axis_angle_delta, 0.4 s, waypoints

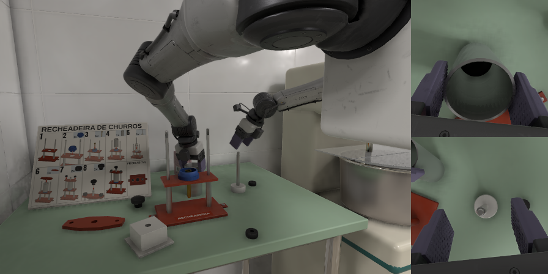R 652 -24 1010, 48 28 -83, 51 -86 0, 68. L 696 155 919, 22 -22 -95, -70 -71 0, 69. Base. Camera -161 387 1174, 94 -31 -15, -32 -95 -1

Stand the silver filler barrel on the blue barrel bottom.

right position: 0.0 0.0 0.0
left position: 0.0 0.0 2.0; rotation: 0.03 0.07 -1.00 0.8; gripper: 6.0
